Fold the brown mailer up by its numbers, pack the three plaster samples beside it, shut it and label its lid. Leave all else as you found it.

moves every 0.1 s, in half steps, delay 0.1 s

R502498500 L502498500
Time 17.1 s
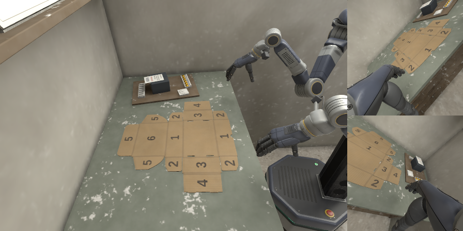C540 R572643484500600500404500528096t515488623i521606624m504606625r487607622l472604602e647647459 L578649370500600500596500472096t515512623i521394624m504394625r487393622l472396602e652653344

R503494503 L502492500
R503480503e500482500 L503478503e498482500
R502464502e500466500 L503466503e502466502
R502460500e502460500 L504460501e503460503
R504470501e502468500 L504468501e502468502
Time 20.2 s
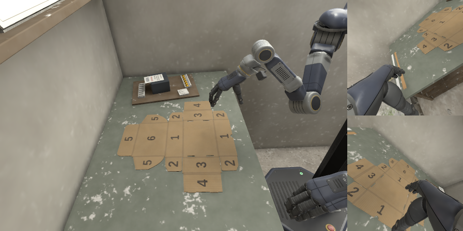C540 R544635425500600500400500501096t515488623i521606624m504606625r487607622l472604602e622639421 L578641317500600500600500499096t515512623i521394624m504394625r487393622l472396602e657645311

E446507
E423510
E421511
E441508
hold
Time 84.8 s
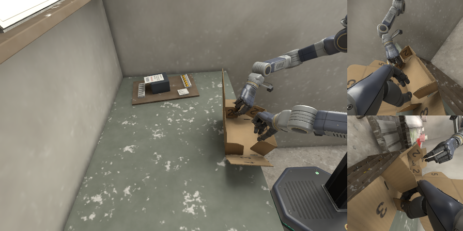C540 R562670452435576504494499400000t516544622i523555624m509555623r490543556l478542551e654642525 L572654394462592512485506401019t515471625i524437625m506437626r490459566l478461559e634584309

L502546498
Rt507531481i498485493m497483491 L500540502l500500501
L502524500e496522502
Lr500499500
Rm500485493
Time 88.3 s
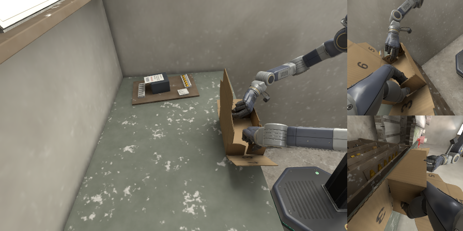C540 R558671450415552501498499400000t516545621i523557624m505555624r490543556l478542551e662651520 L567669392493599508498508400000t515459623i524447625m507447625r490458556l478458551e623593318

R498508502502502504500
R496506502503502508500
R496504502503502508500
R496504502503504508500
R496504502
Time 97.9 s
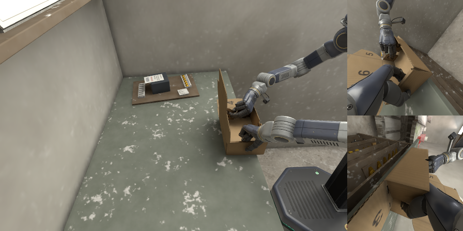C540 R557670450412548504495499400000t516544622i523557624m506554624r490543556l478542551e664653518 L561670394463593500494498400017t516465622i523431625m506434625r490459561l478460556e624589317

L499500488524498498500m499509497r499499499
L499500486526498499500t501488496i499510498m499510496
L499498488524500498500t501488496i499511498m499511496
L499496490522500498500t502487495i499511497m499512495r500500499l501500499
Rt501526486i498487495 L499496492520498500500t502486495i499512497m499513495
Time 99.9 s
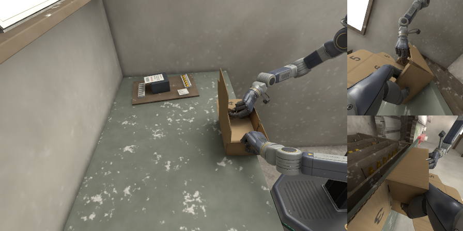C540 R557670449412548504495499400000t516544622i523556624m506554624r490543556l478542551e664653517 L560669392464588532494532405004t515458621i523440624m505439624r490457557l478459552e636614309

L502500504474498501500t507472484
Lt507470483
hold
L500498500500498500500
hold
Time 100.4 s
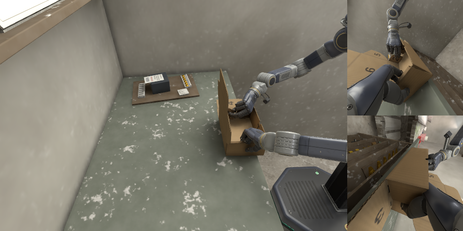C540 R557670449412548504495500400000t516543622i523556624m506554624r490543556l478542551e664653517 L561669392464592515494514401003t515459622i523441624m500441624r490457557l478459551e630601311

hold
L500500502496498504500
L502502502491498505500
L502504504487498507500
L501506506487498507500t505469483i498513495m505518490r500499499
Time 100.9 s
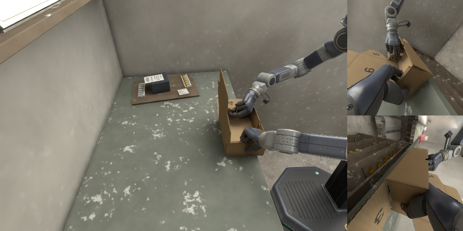C540 R557670449412548504495500400000t516543622i523556624m506554624r490543556l478542551e664653517 L560669392462592512495510401003t515460622i523442624m500441623r490457557l478459551e629599312

L502510504489498505500
L502516504494498503500
L502524502496500502500
Rt502527486i498488495 L502530502t504476488i499510496m505514493
L502534500498500498500t502491497i500503499m502505498
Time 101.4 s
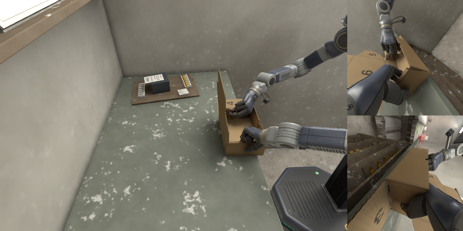C540 R557670450413548505495500400000t516543622i524556624m506554624r490543556l478542551e664653517 L560670393457590504495502400003t514460622i523442624m500442623r490456556l478459551e627593314

L502536500t501500500i500501500m499500500
L504538500t501499500
L504538498
Lt502499500i500496501m505496501r500503512l501502508
Lt502492499i500499501m505499501r500503510l501502507
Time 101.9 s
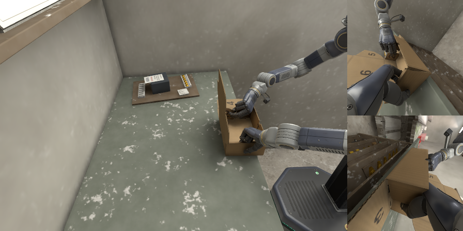C540 R557670450413548505494500400000t516543622i524556624m506554624r490543556l478542551e664653517 L560672393456590504496502400007t514464623i523442624m501442623r490457554l478459551e626594314

Lt502486496i500503499m504503499r500501507l501500503
Lt503482494i499507498m501506498r499499503l501499498
Lt501506501i501498501m501499502r500501507l500500502
L504538498t501507502r500503510l500500502
L504536498t501498500i500499501m500499501r500502512l500501503
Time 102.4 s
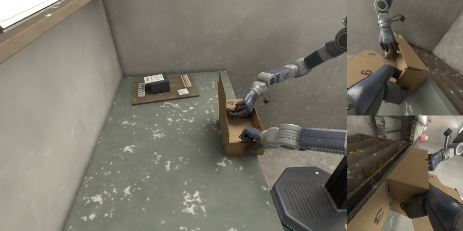C540 R557670450413548505495500400000t516543622i524556624m506554623r490543556l478542551e664653517 L560671393455589504496503400006t515463623i523441624m506441624r490458556l479460556e627594314

L504528498t502478492i498509497m499509496r500500508l501500500
L502518498497502492500t504463482i497517493m499516491r500498504l501500498
L502508502t505463479i497518492m499518490r500498501
L500498504497504494500i497518492r499498500l501500497
L502496504r499499499
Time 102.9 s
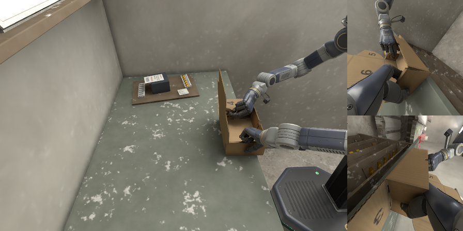C540 R557670449413549504495500400000t516543622i524556624m506554623r490543556l478542551e664653517 L560671393456590504495502400003t515460623i523442625m506441624r490459558l479460557e627594314

L504496502500500498500r500499499l501499498
R506502503 L510496503r500499499l500500498
R510504501502498504500 L516498502500498500500
R516504500500496504500 L524498500500496500500l500500498
R522504500500494504500 L530498501500496498500
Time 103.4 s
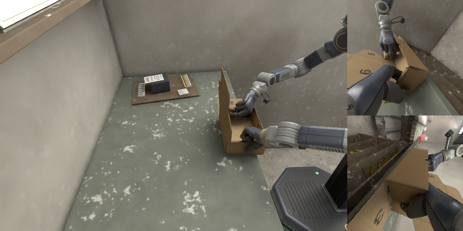C540 R558670450412548504495500400000t516543622i524556624m506554623r490543556l478542551e665653518 L561671393458590504494501400003t515460623i522442625m505442624r490457556l479460554e627592314

R522502500 L526498501500496498500
R516504500 L520500500r500500499l500499498
R508504499500498502500
L504500500
hold
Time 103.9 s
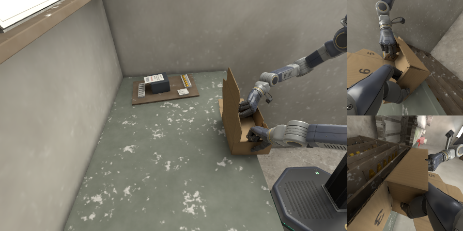C540 R561670450412547502498499400000t516543622i524556624m506554623r490543556l478542551e668652519 L567671393458591502497501400003t515460623i522442625m505442624r490457556l478459552e628588313

hold
Rt501515494i498494498m499489493 Lt502481491i499509496m500508496
Rt501500500i500499500m500499500 Lt500499500i500501500m500501500
Rt500499500i500501500m500501500 Lt500501500i500499500m500499500
Rt500497500i501502500m500502500 Lt500502500i500497500m500497500
Rt500497500i500504500m500503500 Lt500503500i500496500m500496500
Rt500490500i500509500m500509500r500499502l500499501 Lt500510500i500492500m500492500r500501502l500501501
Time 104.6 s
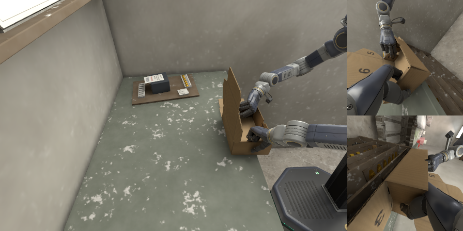C540 R562670449412547501499500400003t516540623i525558625m506556624r490543556l478542551e668652520 L567671393458591503497502400009t515463624i523439625m505439624r490457555l478459551e628588313

Rt499487501m500509501r500496504l501498505 Lt500510500m501494500r500501504l500501503
Rt499490501m500507501r500499505l500499503 Li501497500r500502507
Rt499495501m500504501r500499503l501498505 Lt500503501m501500501r500501506l501501506
Ri499501501r500501504l500499504 Lm501500501r500501505
Lr500500505
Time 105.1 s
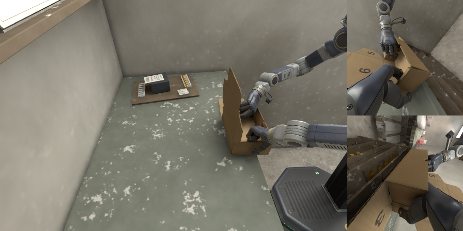C540 R562671449412547501499499400025t515527624i524567625m506566625r490541561l478540556e668652520 L567670393458591503497502400026t515474624i524433625m506433625r490459562l478461556e628588313

Rr500500503l500500502 Lr500500506l500500502
Lr500500507
Rr500500502l501500501 Lr500500507
Rr500499501 Le500514498
Rr500499501 Lr499499504e505524492
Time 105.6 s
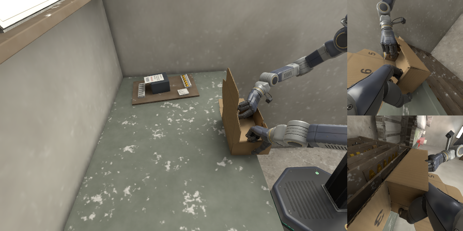C540 R562670449412547501499500400026t515527624i524567626m506567625r490541565l479539559e668652520 L566670393458591503497502400026t515474625i524433625m506433625r490460568l478461559e629588313

Lr499499503e505528492
R510488501t500493500i500507499m500507500 L502504502
R526452501t500484500i500515499m500516500e508500503 L500502504500498500500r500499502e498508502
R546426507496500500500t500477500i500522500m500522500e525502509 L500482504r500500501e498492502
R564430520488500495500t500474500i500525500m500525500 L500444502498498500500e504464500
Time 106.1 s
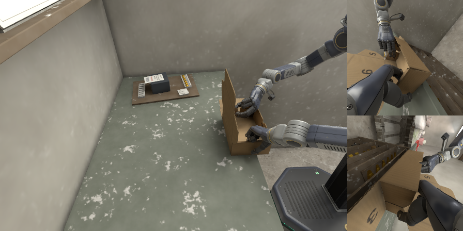C540 R565664449412547501499499400047t515516624i524578625m506578625r490540566l479539559e669652520 L566670393458591503498502400026t515474625i524433625m506433625r490460569l478461559e630592311

R573450529479500492500t501478499i500524499m500524500 L502414502r500500499
R579476538471500487500t500484499 L501406506500498498500r500499497
R567494537473500487500i500506499e588488509 L499420508500498496500r500500498
R534502521485500492500e555518473 L499458506r500500498
R508502505e522544444 L500488502
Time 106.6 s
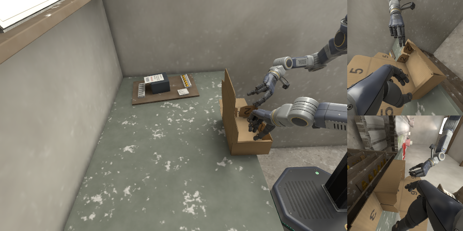C540 R583655457416554491498480402096t515488623i524606624m506606625r490540566l479539559e688650525 L566649395459591501500501400026t515474625i524433625m506433625r490460568l478461559e632580312

Re509552433
R500500498500500500500e505550428
Re502546424
Re498540423
Re494534421
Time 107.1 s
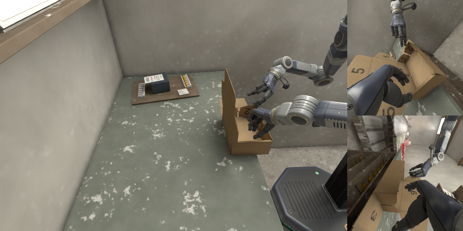C540 R583656457416554490498479402096t515488623i524606624m506606625r490540566l479539559e692662506 L566649395460591502500502400026t515474625i524433625m506433625r490460567l478461559e632579312

Re490530421
Re486526420
Re483520424
Re485514432
Re485508446
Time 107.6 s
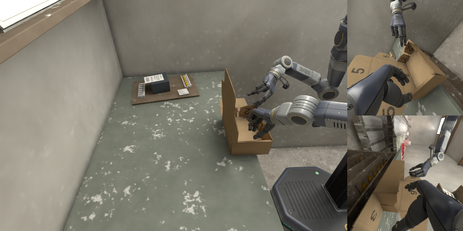C540 R583656457416554490498479402096t515488623i524606624m506606625r490540566l479539559e689670485 L566649394459591502500502400026t515474625i524433625m506433625r490460567l478461559e632579312

R508500505498500498500e489504449 L499498506500500498500t500499500i500499501
R534500521487500493500e491500413 L488496537501494488500i500501501m500501500
R563502536473500487500e494496399 L477496568500488478500i500501500
R570504545467502487500e495494429 L478520578500488478500
R566510545467500485500e499496468 L483548569500490482500
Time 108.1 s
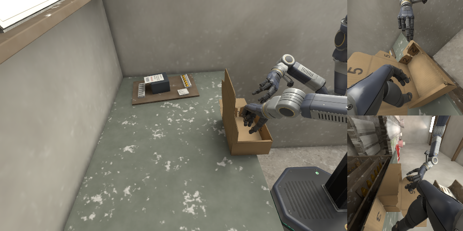C540 R592656462420557483496466406096t515488623i524606624m506606625r490540566l479539559e686670462 L562649404470595500505502400024t515473625i524433626m506433625r490460567l478461559e625577319

R554516546467500485500e499498494 L493572550501494490500
R540524544467500485500e499502510 L499584532
R528534543467500485500e498504522 L502590520
R518540544467500485500e495504528 L503584514
R508546545467500485500 L503566508500500500500
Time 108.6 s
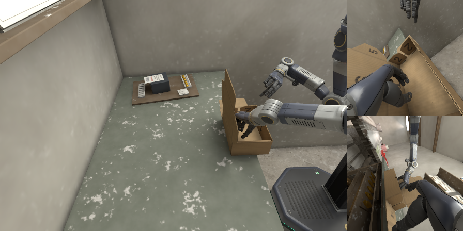C540 R603663473428560464490440421096t515488623i524606624m506606625r490540566l479539559e686670459 L561671414476597499509502400024t515473625i524433625m506434625r490460567l478461559e615588331

R502552544467500485500 L504544504
R498556542467500485500 L502522500
R492558541467500485500
R488558541467500485500
R488560539467500485500
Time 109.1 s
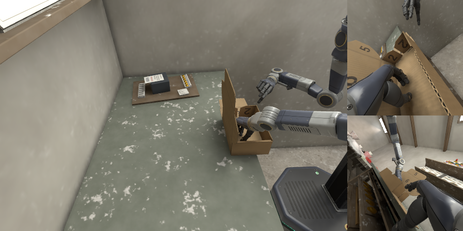C540 R603678484436555446480420443096t515488623i524606624m506606625r490540566l479539559e685671470 L561677416476597500509502400023t514473625i523436624m506434625r490460567l478461559e613594333

R488566539469500485500 Li501497502
R482574536471500485500e495492574 Li501496502
R472584523481500490500e486486579 Lt501499499
R467584513490502495500e473484572 Li502495502
R478554504 Lt502499499i502494502
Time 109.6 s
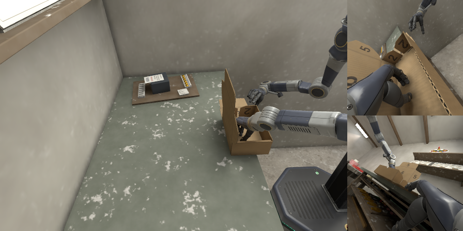C540 R598697492442546433471411464096t515488623i524606624m506606625r490540566l479539559e683669489 L561677416476597501509503400022t515473624i523437625m506434625r490460567l478461559e613594333

Lt501500500i502492502
R500502498502500498500 Lt500500501
Li501491502
Li501491502
Lt499501500i501491502
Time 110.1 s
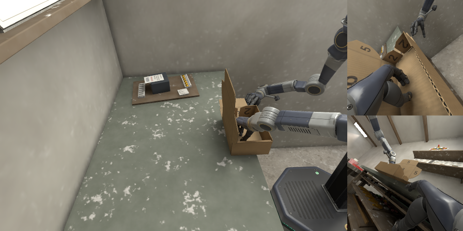C540 R596702493443547433470412464096t515488623i524606624m506606625r490540566l479539559e680668494 L561677416476597501509503400021t516471624i523436625m506434625r490460567l478461559e613594333

Lt499502500i502490502
hold
Lt499502500
Li502489502
hold
Lt500501501i502489503
Li502488503
hold
Lt500502500
Li502487503
hold
Lt501500500
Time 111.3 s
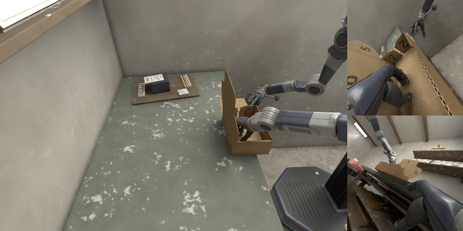C540 R596702493443547433470412464096t515488623i524606624m506606625r490540566l479539559e680668494 L561677416476597501509503400024t514473625i524435625m506434625r490460567l478461559e613594333

Li502486502
Lt500499500
hold
Li502486502
hold
Li502485502
hold
Lt500499500
hold
Li502485502
hold
Lt501500499
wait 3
Lt500500501
hold
Li502485503
Lt499500500
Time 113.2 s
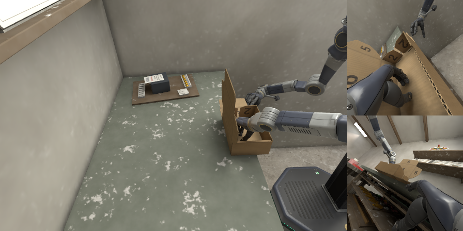C540 R596702493443547433470412464096t515488623i524606624m506606625r490540566l479539559e680668494 L561677415476597501509503400023t515472624i524434625m506434625r490460567l478461559e613595332

hold
Li503484502
hold
hold
hold
hold
hold
Li502484502
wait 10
Li502483502
hold
hold
hold
hold
hold
Li503484502
hold
hold
hold
hold
hold
hold
hold
hold
Li502483503
hold
hold
Li502483502
hold
hold
hold
hold
hold
hold
Li503483501
hold
hold
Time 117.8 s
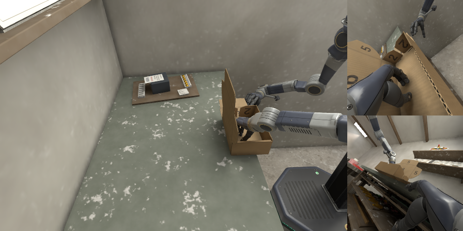C540 R596702493443547433470412464096t515488623i524606624m506606625r490540566l479539559e680668494 L561677415476597501509503400024t515472624i524434625m506434625r490460567l478461559e613595332

hold
hold
Lt500501500
hold
Li502484503
Lt501501500
Lt501500500
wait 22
Li503484502
hold
hold
hold
hold
Li502484502
hold
hold
R484500500
R460500500500502500500
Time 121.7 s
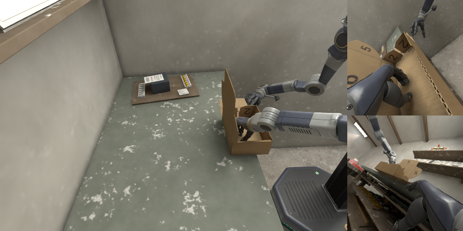C540 R596702493443547433470412464096t515488623i524606624m506606625r490540566l479539559e680668494 L561677415476597501509503400024t515473624i524434625m506434625r490460567l478461559e613595332

R446500501
R446500501500502500500
R464478502502502498500
R485448505507500495500
R498430504509498493500
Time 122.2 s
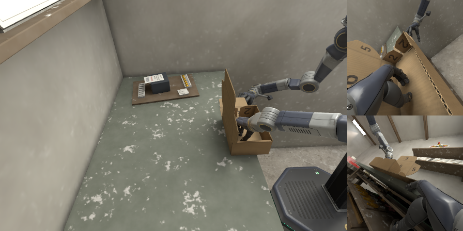C540 R584698493443548434468412464096t515488623i524606624m506606625r490540566l479539559e673665499 L561677415476597501509503400024t515473624i524434625m506434625r490460567l478461559e613595332

R500426500509496493500e525504492
R497428492509494493500e518502498
R494428483509494491500t500502501i500498501m500499500e510500501
R492430477511492491500m500498500
R491432473511488493500
